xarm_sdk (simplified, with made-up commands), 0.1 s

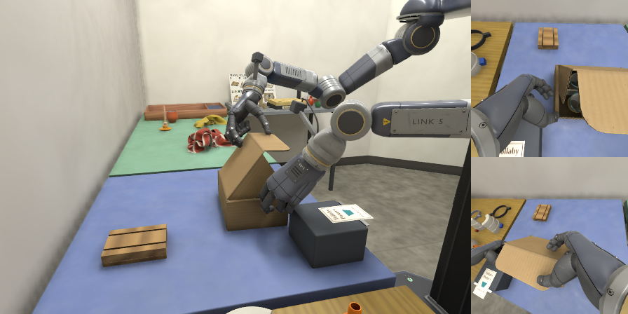R 645 -83 184, -25 68 -69, 95 5 -30, 65, tips 15 6 125, 24 85 125, 7 88 126, -10 41 64, -21 39 57. L 629 88 80, -8 -58 -81, -91 -30 30, 36, tips 15 -21 124, 23 -72 126, 6 -72 125, -10 -40 66, -22 -39 59. Base. Camera 832 635 374, -18 -93 -32, -98 19 -1
right.set_servo_cartesian([645.1, -82.9, 184.3, -156.6, -41.4, 77.3])
right.set_gripper_position(578)
right.move_thumb(15.3, 6.0, 124.8)
right.move_index(23.7, 85.0, 125.3)
right.move_middle(6.7, 87.7, 125.7)
right.move_ring(-9.8, 40.6, 63.8)
right.move_little(-21.5, 39.4, 57.4)
left.set_servo_cartesian([629.0, 87.8, 80.0, 159.9, -30.0, -61.6])
left.set_gripper_position(317)
left.move_thumb(15.3, -21.1, 124.4)
left.move_index(23.2, -72.1, 125.6)
left.move_middle(6.5, -71.7, 125.5)
left.move_ring(-9.7, -39.8, 65.9)
left.move_little(-21.6, -39.3, 59.1)
base.move(0.0, 0.0, 0.0)

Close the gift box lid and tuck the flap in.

right.set_servo_cartesian([644.6, -82.5, 184.2, -156.5, -41.4, 77.2])
right.set_gripper_position(585)
right.move_thumb(15.3, 5.8, 123.8)
right.move_index(23.7, 87.0, 125.3)
right.move_middle(6.5, 87.0, 125.8)
right.move_ring(-9.8, 40.6, 65.8)
right.move_little(-21.5, 39.3, 59.4)
left.set_servo_cartesian([628.4, 88.0, 72.5, 159.8, -29.9, -61.6])
left.move_thumb(15.1, -21.7, 124.4)
left.move_middle(6.4, -71.0, 125.4)
left.move_ring(-9.8, -39.8, 65.5)
left.move_little(-21.4, -39.3, 58.5)
base.move(0.1, -0.1, 0.0)
